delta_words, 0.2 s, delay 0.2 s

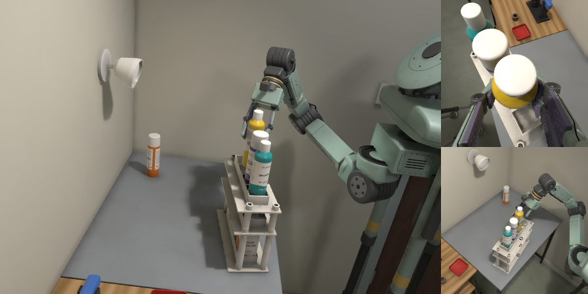R 152 443 1039, -24 81 -54, -92 -1 39, 47. Base. Camera 800, 5 43 90, 99 -11 0

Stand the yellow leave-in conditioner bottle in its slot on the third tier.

R down 15 away 1 tipaway 0 close 2 B500500500
